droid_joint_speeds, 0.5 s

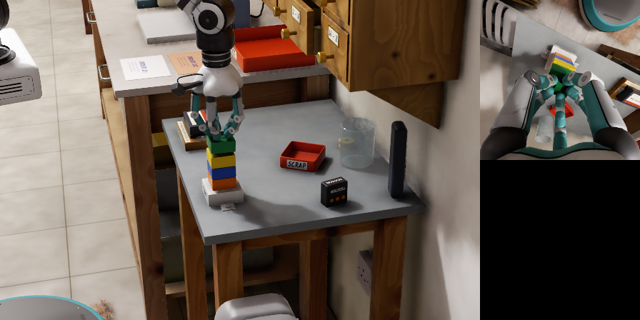R joints 41 34 97 0 48 -91, 483 -368 163, 0 0 -100, 64 77 0, 23, tips 0 -20 147, 19 -6 147, 12 16 146, -11 16 147, -19 -6 146. Torso joints 723. Base. Camera -78 -1810 872, 35 82 -45, 92 -40 -3

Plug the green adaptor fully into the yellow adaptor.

[0.00, 0.09, 0.00, 0.00, -0.09, 0.00, 0.84, 0.000, 0.000, 0.000, -0.001, -0.002, 0.000, 0.000, 0.000, 0.000, 0.000, 0.000, 0.000, 0.000, 0.000, 0.000, -0.001, 0.000, 0.000, 0.000]
